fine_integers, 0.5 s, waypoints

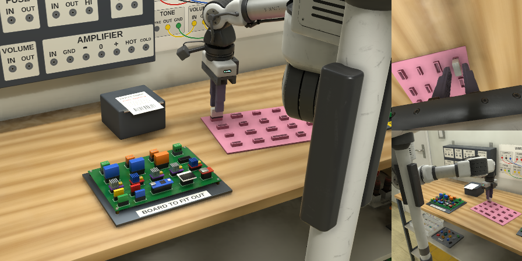R 718 -276 48, 0 1 -100, 91 -42 0, 22. Base. Camera -144 604 628, 64 -61 -47, -68 -73 2
71759,-27587,4839,-26406,-16933,-56,2245,0,0,0

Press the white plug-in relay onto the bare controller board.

71807,-27495,3541,-26446,-17028,-119,2245,-12,4,0
